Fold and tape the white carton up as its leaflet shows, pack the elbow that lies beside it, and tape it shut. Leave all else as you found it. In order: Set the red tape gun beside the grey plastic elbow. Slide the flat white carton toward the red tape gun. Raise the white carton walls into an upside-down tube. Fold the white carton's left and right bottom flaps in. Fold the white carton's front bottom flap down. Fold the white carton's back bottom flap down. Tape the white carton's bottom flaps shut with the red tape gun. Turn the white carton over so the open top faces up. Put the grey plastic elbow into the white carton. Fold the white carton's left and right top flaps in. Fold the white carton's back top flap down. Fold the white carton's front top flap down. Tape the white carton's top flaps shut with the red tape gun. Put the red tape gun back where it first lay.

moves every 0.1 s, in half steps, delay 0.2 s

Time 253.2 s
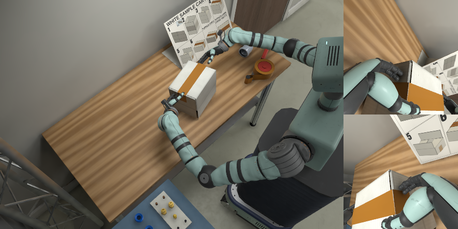C560 R533810501448509415447574540066t513500604i518580605m504578605e641792508 L500810455558501581552423463064t513500604i518422605m503424605e530797349

R502504486486502488500i499500499 L514502500489502482500
R504504486485502490500i499499500m499504502 L512502504495502491500i500499500m499492501
R506504485483502489500i500497501m499505502 L516506499492502485500
R507508483484504487500m499506502 L523512493485502477500
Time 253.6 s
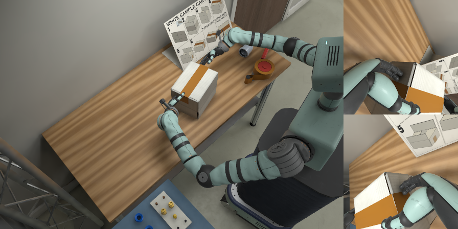C560 R534811501446506416456583535066t513500604i518582605m504575604e641791508 L501811454558501581544415470065t513500604i517422605m503423605e528794349

R507508481484504487500m499508502 L521510497491502482500m499492500
R509510479484504487500i500499500m499511502 L514504500496502489500m498492500
R514514476481504481500m498512502 L519508497490502484500
R518518474475506476500m498513502 L526514492484502475500
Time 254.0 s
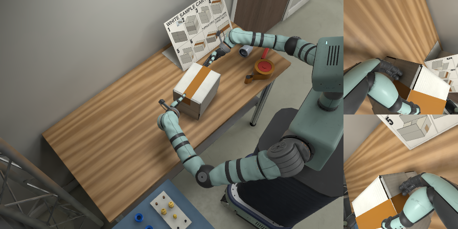C560 R536812499443503418465590527063t513500604i518579606m504573604e642790509 L503813452558501581534409476066t513500604i517421605m504422605e527793348

R520518473474504474500m498512501 L530516488482502471500i500501500
R520518473474500472500m498512501 L532516489481502469500
R520518473476498472500 L532516489481502467500m498495501
R520516473476498472500 L532518489481502469500
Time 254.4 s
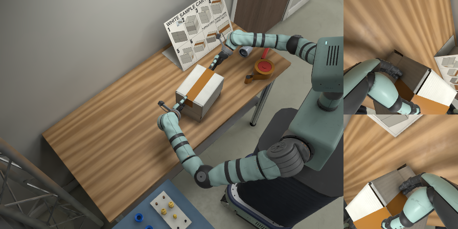C560 R541816496441501420483598514065t513500604i518579606m503577605e644790510 L507816449558501581518402488067t513500604i518422605m504420605e526791347

R518516473476500472500m499510500 L534518489481502469500m498495501
R518518474476500472500 L532516489481500469500
R520518475476500472500 L532518489481500469500i500499500m498493502
R520518473476500472500 L532518489481502469500
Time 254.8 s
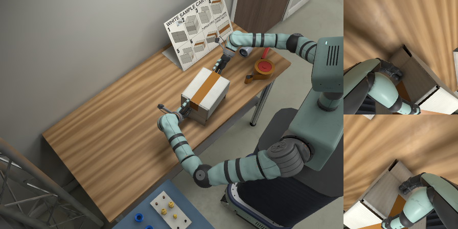C560 R546820492441501419505600498066t513500604i518579606m503578605e644788511 L512820446559501581496400504065t513500604i518422605m503423605e525789347

R520518473476500472500 L532516491481502469500
R518516474476500472500m500508501 L532516491479500468500m500490501
R518518474476500472500 L534520489479500468500
R518520474476500472500m501507501 L532522491481500469500m500488501
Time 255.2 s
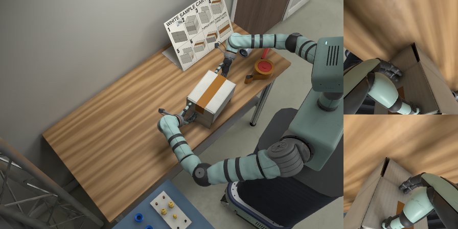C560 R551824488441501419527594482067t512500604i518579606m502580605e643787511 L517824442559501580474406520064t513500604i518421605m502425605e525788348

R516522476476502472500 L528522492481498469500m500487501
R512524478476502472500m501506501 L525524494480498471500
R507526483476502472500m501506501 L520526499480500471500m501488500
R500526488478502474500e458522469 L511524506480498471500
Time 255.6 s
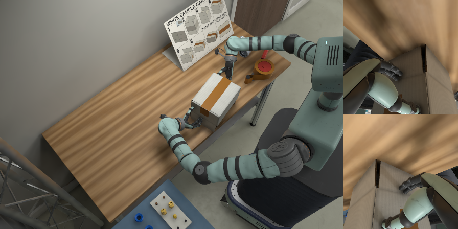C560 R555829485442501419547582467067t512500604i518579606m503580605e640788510 L521829439559501581454418534066t513500604i518421605m502422606e525789351

R495524491478502474500m502505501e452534456 L507524507480498471500m502494500
R495524491480502475500m502503501e449538450 L507524507480498473500t501495501i500503501m501499500
R497522491486502484500t501501501m501501501e461526462 L509524505487498482500t501489501i500507501m501505500
R497516491495502493500m501499501e477512478 L512518504t502482500i500511500m500508500
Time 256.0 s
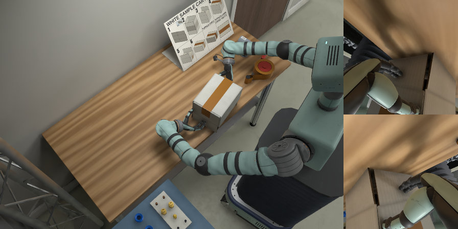C560 R556835485442500419563564455069t512499604i518579606m503584606e633792504 L522835438560500580438436546071t512501604i518421605m503413605e527791360

R497512491m501498501e484506485 L509514505t503478500i500512500m501509501
R497514491m502498500e486504486 L509512505t503482500i500506500m501507500
R497514491t503504501m502498500e484502485 L509514507t503491500i500499500m501506500
R495514493m502498500e484502487 L509514507t503498500i500494500
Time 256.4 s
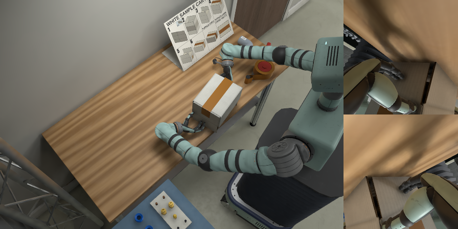C560 R556839484442500418566559453070t511497604i518579606m502582606e627795499 L522839438559499581434441547053t510492605i518433606m503420605e531795366

Rt504506501e487502490 Lt504502500i500493500m500501500
Rm502499500 L509502505t504503500i500494500m500498500
Rt505507501 Lt504503500
Rt505508501m501499500 Lt504503501i500497500
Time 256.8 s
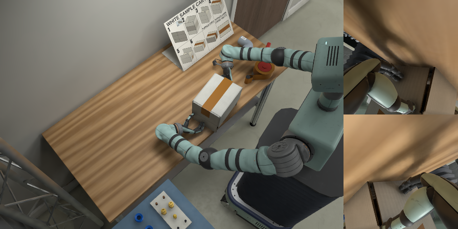C560 R556841484442500419565559453070t510497604i518579606m504579605e625796498 L522841438558499581434441547054t509493604i518428606m504426605e531796368

Lt504503501i500497500
Rt506509501 Lt504503500m500496500
Rt506510501 B505506499
R499498492t506511501 B513517496
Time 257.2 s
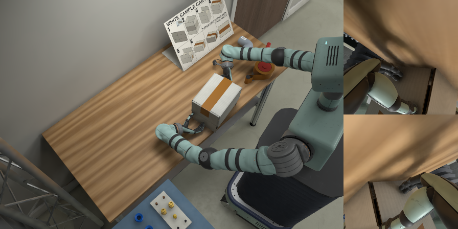C560 R556841484441499419565559452070t511496604i518579606m504579605e626796498 L523841438559499581434441547059t509496605i518424606m504425605e532796368

B521528493
Rt505511500m499498500 Lt501503500i500499499 B528537492
B532543490
B535546489
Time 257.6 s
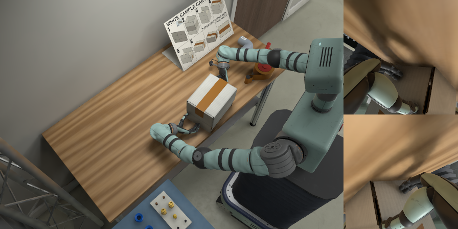C560 R548841483439499420564559451068t512498604i518579606m505579605e619796495 L514841437560500580435441548061t511497604i518423606m504423604e523795367

Rt505509501 B534546490
B531542491
Rm500501500 B526534492
Rt505508501 B518524494
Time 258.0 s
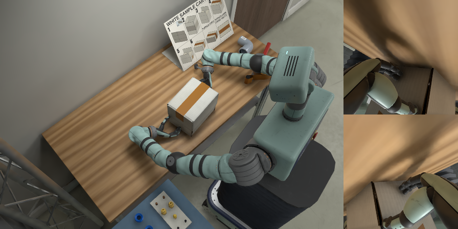C560 R525841478437499423562559448065t512501604i518579606m504577605e599796489 L490842433563499578437441550063t510498604i518422605m503423604e499795364

Rt505507501 B509513497
hold
hold
Lm500499501
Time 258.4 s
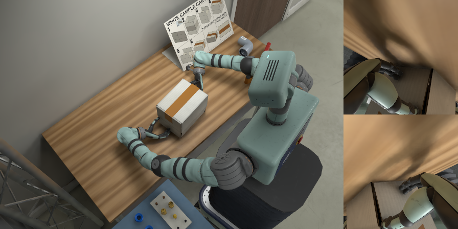C560 R516841476436499423562559448065t513501604i518579606m504578605e588796486 L480842432564499577437441551064t510499604i518422605m503423604e485796361

hold
hold
Rt503506501
Rt503506501
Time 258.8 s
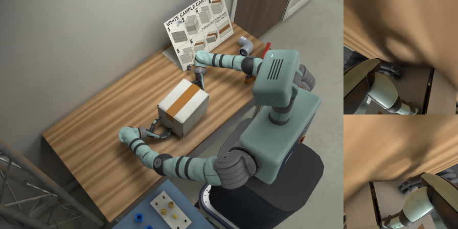C560 R517841477436499423561559448065t514501605i518579606m503579605e588796486 L481841432564499577437441551064t511499604i518422605m504422605e485796362

hold
Rt502506501
hold
R501494496502498498500 L506494503
R502492500504496499500 L502492500500500502500
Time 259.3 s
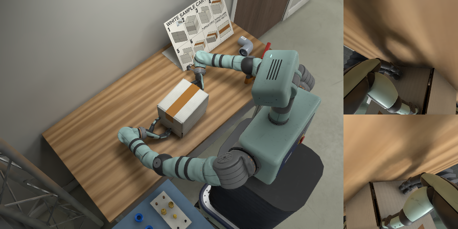C560 R517841476436499423562559448065t514501605i518579606m504578605e588796486 L481841432564499577437441551064t511499604i518422605m504422605e485796362

R501484506511496506500t501505500 L496488497
R500472510518498517500t500503500 L493486493502500502500
R502466512520498525500t498499500 L491482493507500509500t501501500i500499500
R502466512522498528500t498495499 L491476495515500521500
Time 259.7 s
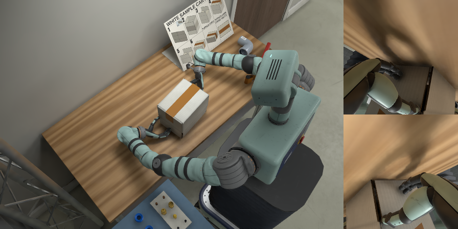C560 R516839478437501422560564452060t516506605i518579606m504578605e589795487 L480840432564500577438441551064t512499604i518422605m504422605e485795361

R500464512522500528500t498495499 L489470494520500525500
R500466512522500526500 L487468494522500526500
R500474510517500519500t499498500 L486466498522500526500
R501488504 L486466498522498526500
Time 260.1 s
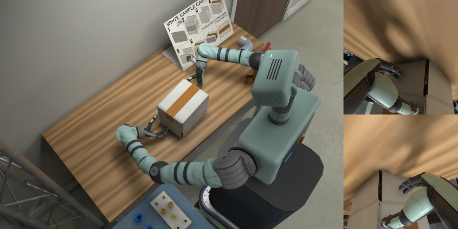C560 R516832481437501422545582465065t514502605i518579606m504578605e598795491 L477835431564501577448426543065t513499604i518421605m504422605e482795353

L490474498517500519500
L498488498509500509500
hold
R500496498500500502500 L502498498
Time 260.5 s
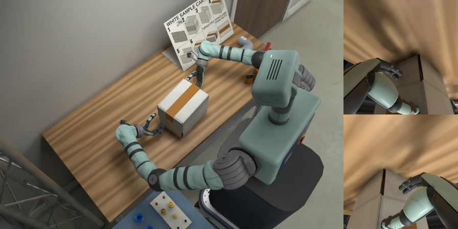C560 R516830482437502422540586470066t513500605i518579606m504578605e601795493 L474830431564500577462413532065t513500604i518421605m504422605e481794345

hold
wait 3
L500498498
hold
L502498498
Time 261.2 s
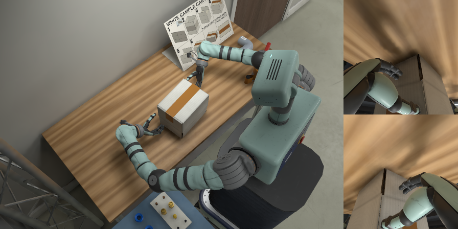C560 R516830482437501422539587469066t513500605i518579606m504578605e601795492 L474830431563500577462413532065t513500604i518421605m504422605e481794345

hold
hold
B499500500
B489500500
B474500500
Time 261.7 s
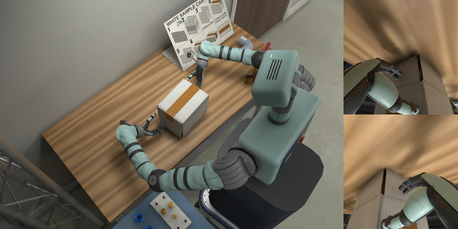C560 R516830482437501422539587469066t513500605i518579606m504578605e601795492 L474830431563500577462413532065t513500604i518421605m504422605e481794345

L509490491500500500500 B460500500
B454500500
B455500500
B464500500
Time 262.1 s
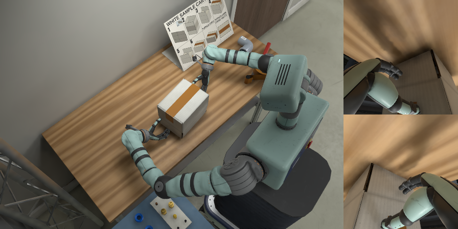C560 R525830474437501422540587469066t513500605i518579606m504578605e610795486 L484830423564500577461414532065t513500604i518421605m504422605e489794337

B481500500
hold
hold
hold
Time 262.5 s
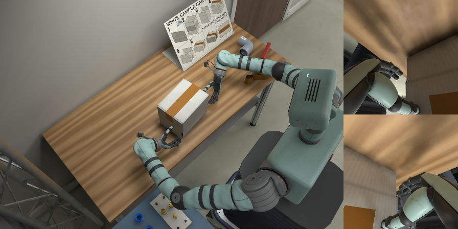C560 R537829465437501422539587470066t513500605i518579606m504578605e620795476 L495829414563500577462413532065t513500604i518421605m504422605e500794330

hold
hold
hold
hold
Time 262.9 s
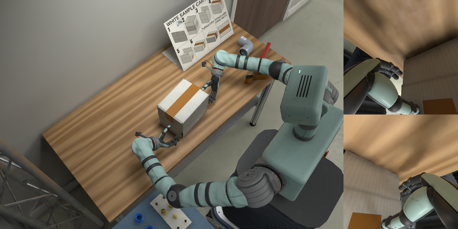C560 R535830466437501422540587469066t513500605i518579606m504578605e621795476 L493830415563500577461414532065t513500604i518421605m504422605e500794329

hold
hold
R500496500502500502500 L500496500502500502500
R497488506508500511500 L493488503508500511500
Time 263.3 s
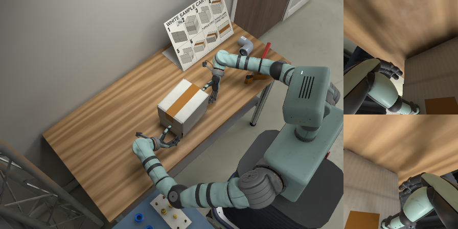C560 R535830466437501422540587469066t513500605i518579606m504578605e621795476 L493830415563500577461414532065t513500604i518421605m504422605e500794329

R490480513517500521500 L487480508517500521500
R487480516521500523500 L482478511521500523500
R485480516520500525500 L480480511521500523500
R485480518520500525500 L480480511522500526500
